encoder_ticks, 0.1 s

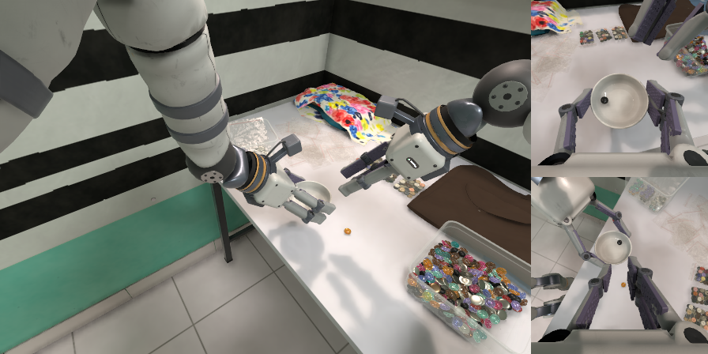R joints 102 29 103 87 97 67 -24, 498 -5 152, 12 56 -82, 98 -20 0, 26. L joints 148 -8 -1 113 -56 43 -158, 498 64 91, 52 -56 -65, -74 -68 0, 82. Torso joints 397. Camera 130 27 466, 70 24 -67, 33 -94 0
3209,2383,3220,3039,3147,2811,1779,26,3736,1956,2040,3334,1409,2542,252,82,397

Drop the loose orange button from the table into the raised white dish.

3236,2325,3166,2963,3124,2880,1780,26,3732,1989,2008,3332,1362,2556,259,79,397
